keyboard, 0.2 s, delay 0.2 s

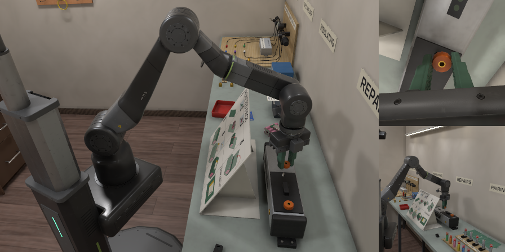R 265 645 718, 0 100 0, 94 0 33, 26. Base. Camera 787, -4 56 83, 100 6 0

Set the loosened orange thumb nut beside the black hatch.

> d9 f4 w14 e23 x26
